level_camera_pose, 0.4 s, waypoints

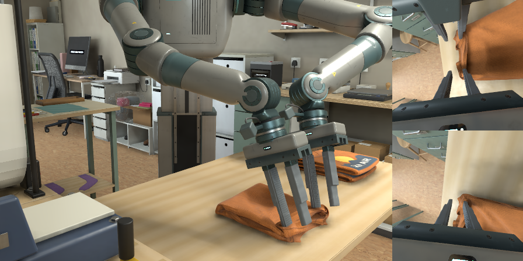R 199 345 702, 27 92 -27, -66 38 64, 34. L 285 344 786, 8 90 -44, -66 38 65, 34. Base. Camera 388, 0 23 97, 100 0 0
R550586426527592473434538564034 L571586446508590456434538565034 B500500500

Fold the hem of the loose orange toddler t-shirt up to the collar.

R554586422533589468437546562034 L575586442513586451437546563034
